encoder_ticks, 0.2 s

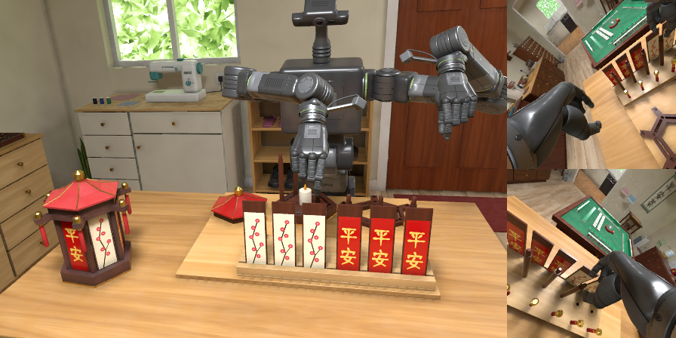R joints 108 3 -98 56 -109 67 -121, 674 27 214, 7 0 -100, 100 1 7, 19, tips 15 23 124, 15 70 125, 6 44 74, -10 41 66, -21 39 59. L joints 90 62 -52 108 70 -93 39, 506 316 291, 6 0 -100, -100 -1 -6, 18, tips 15 -24 124, 15 -70 126, 6 -43 74, -10 -40 66, -21 -39 59. Torso joints 241. Base. Camera 1505 74 589, -91 -21 -37, -20 98 -6
3279,2079,934,2685,805,2816,670,19,15,23,124,15,70,125,6,44,74,-10,41,66,-21,39,59,3073,2751,1455,3281,2842,994,2496,18,15,-24,124,15,-70,126,6,-43,74,-10,-40,66,-21,-39,59,241,0,0,2048

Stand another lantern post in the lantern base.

3264,2083,924,2697,790,2801,687,12,15,28,124,15,66,125,6,44,74,-10,41,66,-21,39,59,3072,2751,1455,3280,2841,994,2496,18,15,-24,124,15,-71,125,6,-43,74,-10,-40,67,-21,-39,59,241,0,0,2048
